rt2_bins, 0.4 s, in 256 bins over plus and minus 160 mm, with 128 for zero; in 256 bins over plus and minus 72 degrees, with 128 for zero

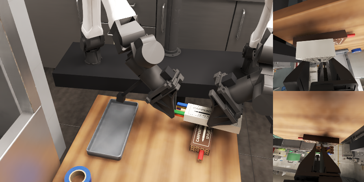R 373 16 56, 21 73 -65, -97 25 -4, 12. L 382 129 62, -14 -72 -68, 97 -23 4, 50. Camera 909 -2 570, -77 -11 -63, -14 99 -1

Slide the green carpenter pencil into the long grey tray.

0 119 82 128 128 129 128 226 129 128 128 128 127 128 92
